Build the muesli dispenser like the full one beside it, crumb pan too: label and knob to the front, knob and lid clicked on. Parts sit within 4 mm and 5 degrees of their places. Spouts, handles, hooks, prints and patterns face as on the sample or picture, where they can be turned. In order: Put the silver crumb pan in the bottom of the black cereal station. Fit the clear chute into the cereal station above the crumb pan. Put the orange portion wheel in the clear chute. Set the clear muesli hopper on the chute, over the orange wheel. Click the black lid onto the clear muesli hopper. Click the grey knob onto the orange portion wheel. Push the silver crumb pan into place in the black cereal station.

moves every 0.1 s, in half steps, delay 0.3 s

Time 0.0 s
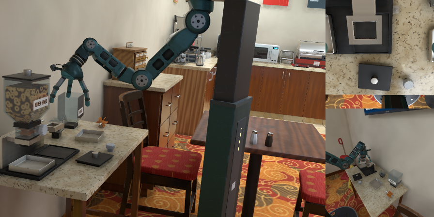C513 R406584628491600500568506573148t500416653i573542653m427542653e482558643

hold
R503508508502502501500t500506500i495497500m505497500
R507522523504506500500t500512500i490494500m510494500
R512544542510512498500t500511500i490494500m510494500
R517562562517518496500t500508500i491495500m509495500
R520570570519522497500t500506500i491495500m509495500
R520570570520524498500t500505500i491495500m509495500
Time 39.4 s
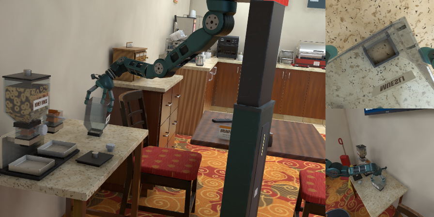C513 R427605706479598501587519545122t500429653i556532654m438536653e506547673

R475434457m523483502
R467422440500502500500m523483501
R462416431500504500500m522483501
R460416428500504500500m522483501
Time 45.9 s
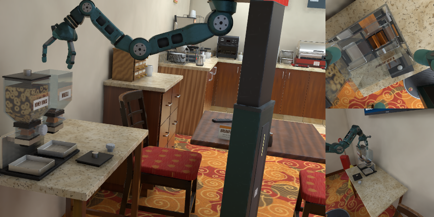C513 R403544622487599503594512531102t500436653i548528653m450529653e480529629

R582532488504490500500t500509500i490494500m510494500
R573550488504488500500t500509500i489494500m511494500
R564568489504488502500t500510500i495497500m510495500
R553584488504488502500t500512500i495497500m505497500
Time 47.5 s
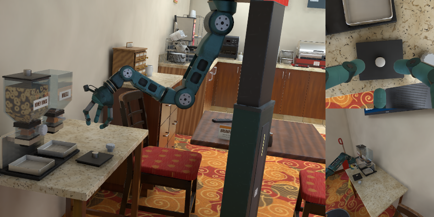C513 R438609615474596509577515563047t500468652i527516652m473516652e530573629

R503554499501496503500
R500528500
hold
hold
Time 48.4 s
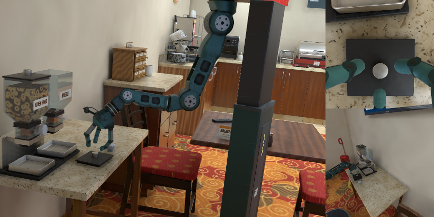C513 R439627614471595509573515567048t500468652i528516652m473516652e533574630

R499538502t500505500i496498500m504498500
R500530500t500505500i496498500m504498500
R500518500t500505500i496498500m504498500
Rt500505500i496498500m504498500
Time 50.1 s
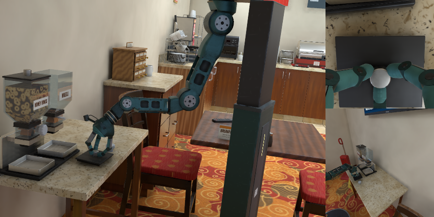C513 R439633614471595509573515567022t500482651i517510651m483510651e533574630

R497386501500498496500t500528483i467481474m533480474
R497386503500498496500t500531480i464479470m536479470
R492386503500496496500
R492386503t500530481
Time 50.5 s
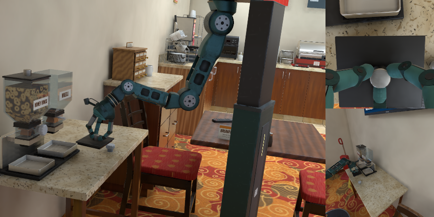C513 R439612614473596509572514568022t500482651i517510651m483510651e531573630

R491386505500498496500
R491386507500498496500
R486386507501496498500
R483388508501496498500
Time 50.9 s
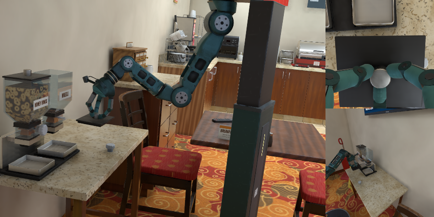C513 R438588615475596508571513569021t500482651i517510651m483510651e521569629

R480390511
R474390515499498497500
R467394516500496500500
R455400518
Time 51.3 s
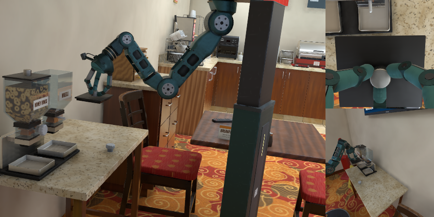C513 R434565617476597508570512571021t500482651i517510651m483510651e506560629

R445410515499496502500
R433428514
R423450512500498504500
R413474510500498504500
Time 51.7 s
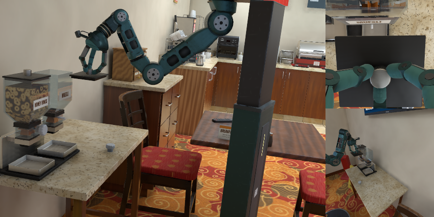C513 R424542620475597507568512573021t500482651i517510651m483510651e490545630

R405492507500498504500
R403506503499498506500
R405516502499498506500
R425522502
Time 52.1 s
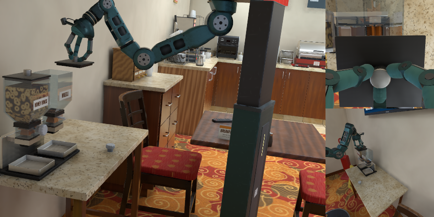C513 R408538622474596507567513573021t500482651i517510651m483510651e481531632

R447522501
R474516500
R491508500
hold
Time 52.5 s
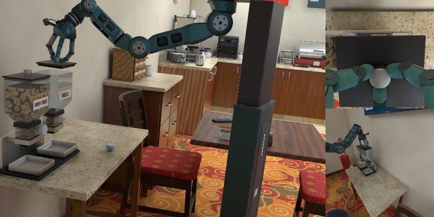C513 R392541622472596506566514574021t500482651i517510651m483510651e477521632

hold
R501510498499500497500
R499522497496502494500
R499524497
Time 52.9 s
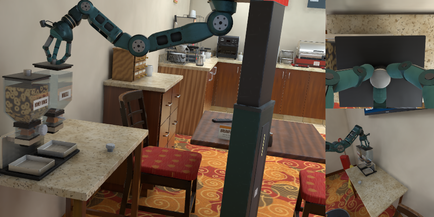C513 R391542623472596506566515574021t500482651i517510651m483510651e477521632

R498518499
R500514500
R500512500
hold
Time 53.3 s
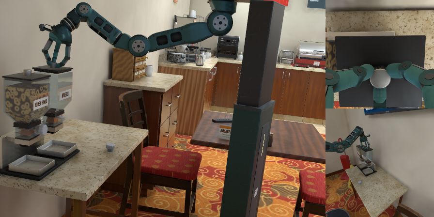C513 R391547622474597505567514573021t500482651i517510651m483510651e477522633

hold
R500500500
hold
hold
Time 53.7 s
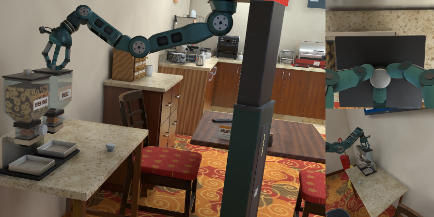C513 R391548622474596505567514573021t500482651i517510651m483510651e477523633

R500506500
R500512500
R500520500
R500526500
R500532500
R500538500500500496500
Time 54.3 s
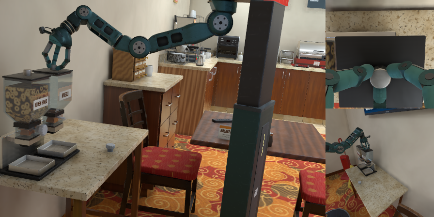C513 R391548622473596505567515573021t500482651i517510651m483510651e478523633

hold
R498534499
R498522499
R498510499
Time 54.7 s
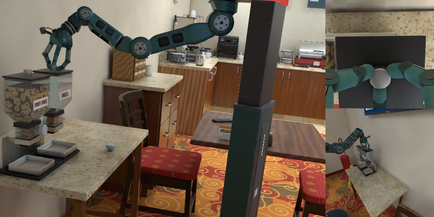C513 R391549622472596504566516573021t500482651i517510651m484509650e478524633

R498502499
R500494500
R500492500
R500490500
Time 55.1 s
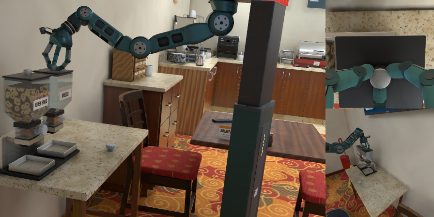C513 R391549622474596504567515573021t500482651i517510651m484510651e477523633

hold
hold
hold
hold
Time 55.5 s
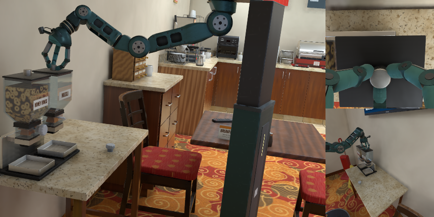C513 R391548622475597505567514573021t500482651i517510651m483510651e477522633

R500500500
R503502499
R503502499
hold
hold
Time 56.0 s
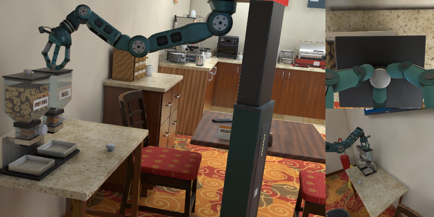C513 R391548622475597504567514573021t500482651i517510651m483510651e477522633

R502498501
Rt500524487i471484480m529483480
Rt500508496i489494495m511494495
Rt500499500i500500501m499500500
Rt500499500i501500500
Rt500499499i501501499m499500499
Rt500499499i501501499m499501499
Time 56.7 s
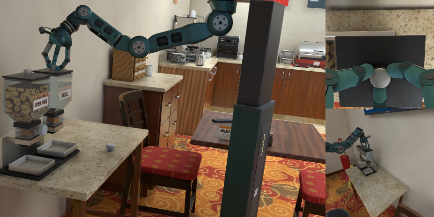C513 R391548622475597505567514573026t500479652i519511652m481511652e477522633

Rt500498499i501501499m498501499
Rt500498500m498501500
Rm499500501
hold
Rm501500500
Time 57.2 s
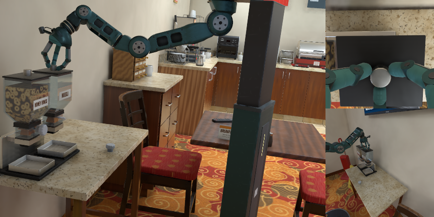C513 R391548622475597504567514573030t500477651i520512651m480512651e477522633

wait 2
R500478500t500493501i506503501m494503501
R502458501t500487501i512507501m489507501
R506452501t500486501i512507501m488507501
R518462499500496500500
R544484499502492501500t500495500m495503500
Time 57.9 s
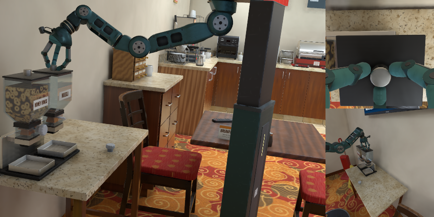C513 R391546622474597504567514573037t500473652i523513651m477513652e477520633

R569504502502486501500t500498500i502501500
R589522502502482501500
R598530501502478501500
R594542504503478499500
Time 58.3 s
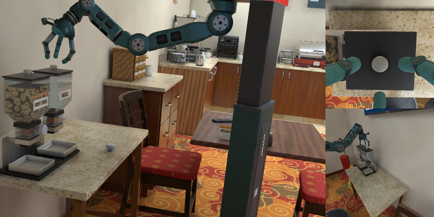C513 R397540622474596504564514576061t500461652i533519652m467519652e479526633

R583552510503476497500
R574570515503474497500
R571586522504470495500
R565596526504468495500
